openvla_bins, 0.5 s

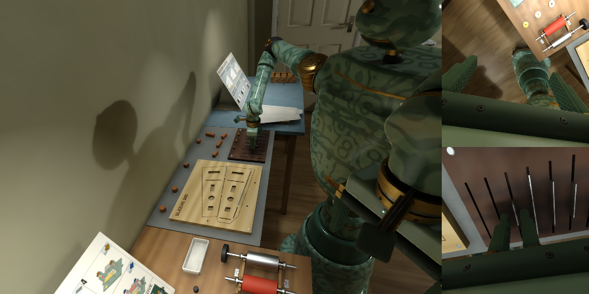R 163 -9 1183, 8 80 60, 25 -60 76, 17. L 202 147 309, 8 79 60, -43 -52 74, 110. Base. Camera 762, -8 -79 -60

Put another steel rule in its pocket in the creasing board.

129 138 136 128 128 128 39 128 128 128 128 128 128 255 128 128 128
